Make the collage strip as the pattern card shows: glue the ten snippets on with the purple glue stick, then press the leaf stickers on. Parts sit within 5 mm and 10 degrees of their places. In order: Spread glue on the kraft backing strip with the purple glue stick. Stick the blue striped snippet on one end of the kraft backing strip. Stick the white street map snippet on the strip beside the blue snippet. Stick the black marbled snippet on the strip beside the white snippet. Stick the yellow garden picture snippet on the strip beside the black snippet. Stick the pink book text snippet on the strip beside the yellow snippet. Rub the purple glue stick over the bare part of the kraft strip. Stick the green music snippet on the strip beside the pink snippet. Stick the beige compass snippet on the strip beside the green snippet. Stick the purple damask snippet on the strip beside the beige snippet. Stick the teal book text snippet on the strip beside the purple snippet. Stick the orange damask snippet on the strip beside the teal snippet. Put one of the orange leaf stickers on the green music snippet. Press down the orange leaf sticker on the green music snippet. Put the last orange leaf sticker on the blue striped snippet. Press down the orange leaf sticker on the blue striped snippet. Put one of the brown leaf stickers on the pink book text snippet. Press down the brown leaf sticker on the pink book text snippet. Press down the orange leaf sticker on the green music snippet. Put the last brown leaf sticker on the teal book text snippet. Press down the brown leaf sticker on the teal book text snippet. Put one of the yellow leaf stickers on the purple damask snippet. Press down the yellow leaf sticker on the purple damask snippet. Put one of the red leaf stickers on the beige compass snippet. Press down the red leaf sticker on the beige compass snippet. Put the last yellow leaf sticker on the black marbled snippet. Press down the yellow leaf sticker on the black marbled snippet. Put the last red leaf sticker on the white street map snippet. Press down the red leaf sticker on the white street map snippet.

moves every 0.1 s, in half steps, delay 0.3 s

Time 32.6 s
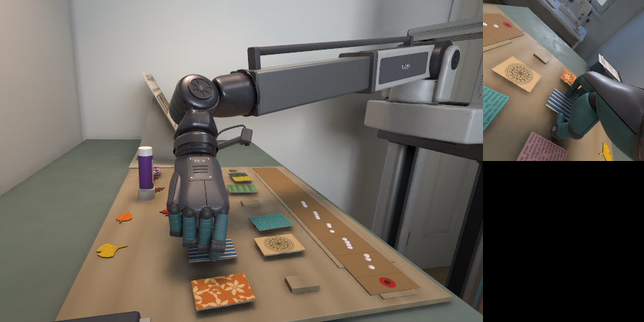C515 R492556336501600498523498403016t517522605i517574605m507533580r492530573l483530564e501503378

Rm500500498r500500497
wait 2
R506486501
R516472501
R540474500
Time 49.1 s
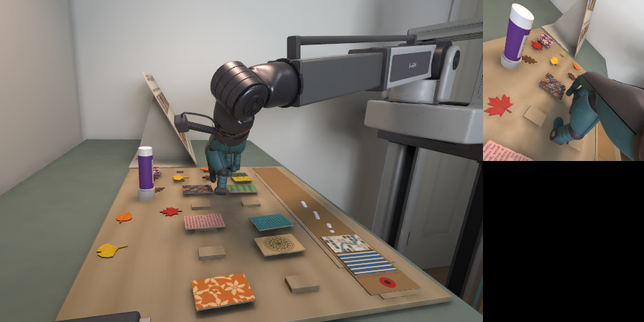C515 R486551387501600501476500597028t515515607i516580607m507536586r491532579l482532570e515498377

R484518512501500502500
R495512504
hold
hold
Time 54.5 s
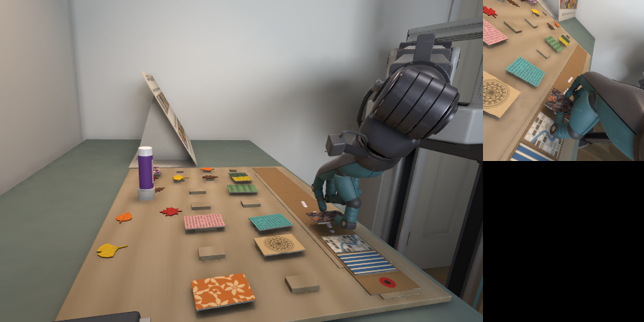C515 R542553357501600498477503597016t517522605i517574605m507533576r492529569l483531561e564498354

hold
R498506501498498501500
R498514501498496501500
R498516501
R497512502
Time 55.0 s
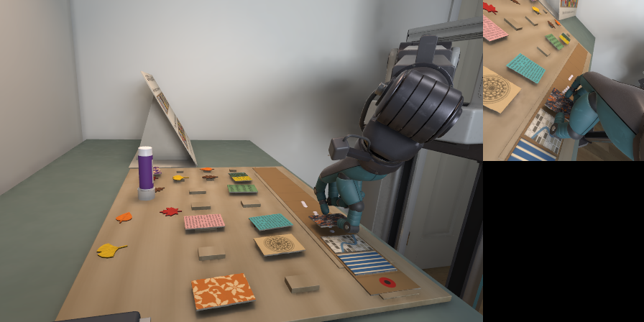C515 R542554357501600497477503597016t517522605i517574605m507533576r492529569l483531561e564499354

hold
R498502501
hold
hold
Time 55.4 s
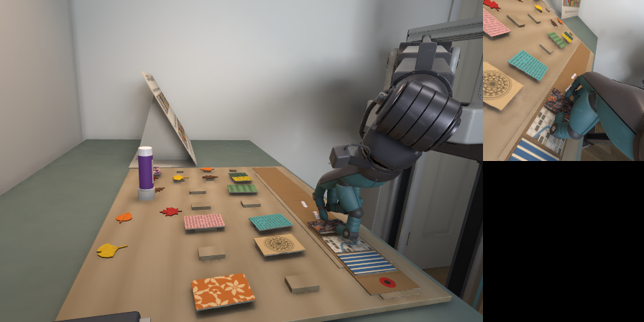C515 R542556357501600497475503597016t517522605i517574605m507533576r492529569l483531561e564501354

Rt500503499i500497499r500500498
Rt500501500i500499500r500500499
Rt500499500i500501500r500500501
Rr500500501
Rt500499501i500502500r499500500
Rt499496502i499504500m500501505r500501503l500500502
Rt499493502i499506502m500502508l499501506
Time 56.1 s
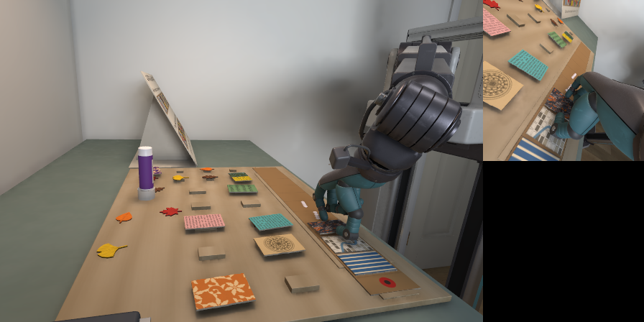C515 R542556357501600497475503597017t517522605i517575605m507533576r492529570l483531561e564501354

Ri499504502m500503508r500502504l499501505
Rt499497501m500502506r500501503
Rr499501503l500501502
R497496502l500501502
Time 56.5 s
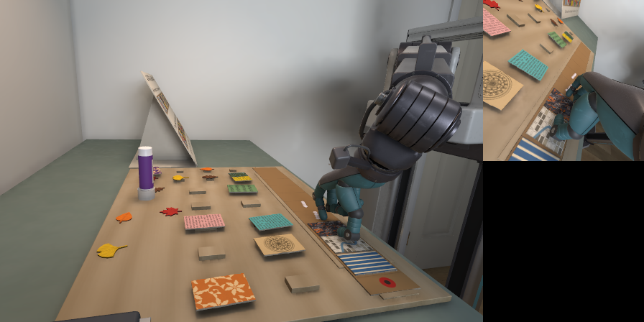C515 R542556357501600497475503597025t516517607i516580606m507534582r492530573l483531564e564501354

R496482505500496500500r500500502l500501504
R491470512500492500500m500501501l500501502
R478470534502474499500r500500501l500500502
R462480559502456499500
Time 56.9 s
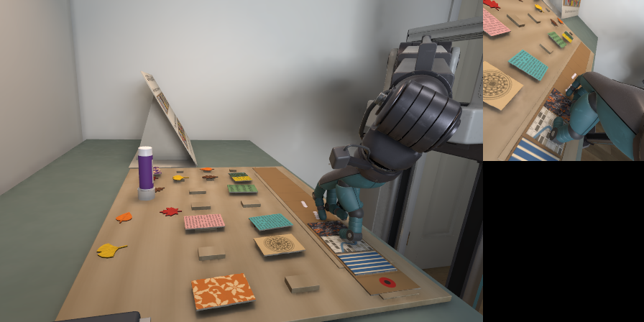C515 R542556357501600497475503597028t516515607i516581607m507536586r491531576l482532567e565500355

R450492580500442500500l500500501
R444498588501436502500l500500501
R443500591501432502500
R443500591501432504500
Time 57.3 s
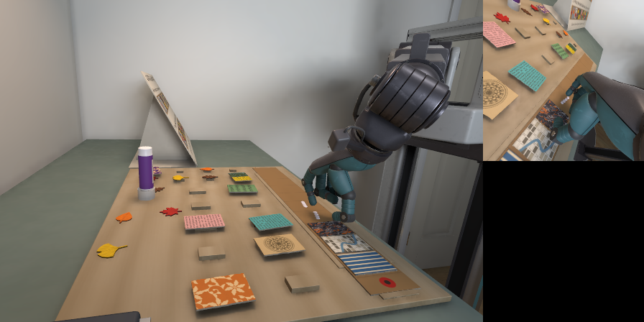C515 R537551365502600498454503589028t516515607i516580607m507537587r491531578l482532570e565496368

R443500591501432504500
R443500591500432503500
R443500591500432503500
R443500594500432503500
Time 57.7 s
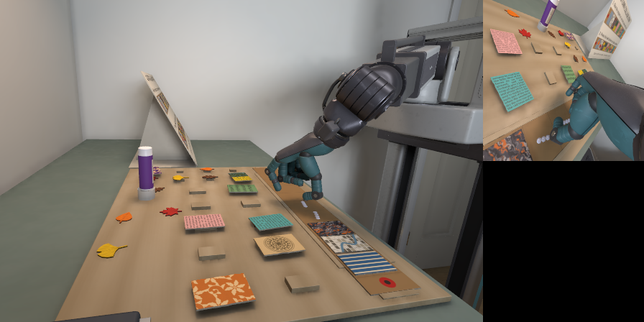C515 R525551383502600499418502558028t516515607i516580607m507537587r491532578l482532570e564496394

R442500592499432506500
R443500591498432504500
R449500581498438504500
R456504571498448504500
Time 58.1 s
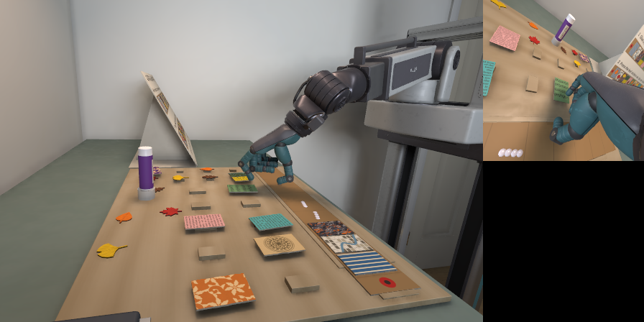C515 R513551402501600500401501512028t516515607i516580607m507537587r491532578l481532570e559496421

R469514551500466503500
R479522531500480503500
R490518513
hold
